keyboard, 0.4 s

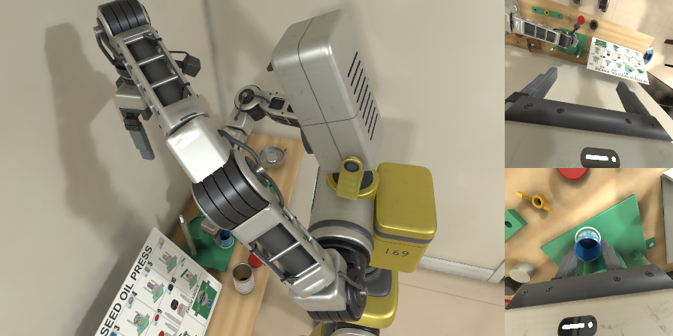R -167 1004 636, 0 100 0, -52 0 -85, 43. L -203 446 515, 0 100 0, -24 0 -97, 110. Base. Camera 1049, -5 74 68, 100 7 0

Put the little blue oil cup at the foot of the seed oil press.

R> f1 z15
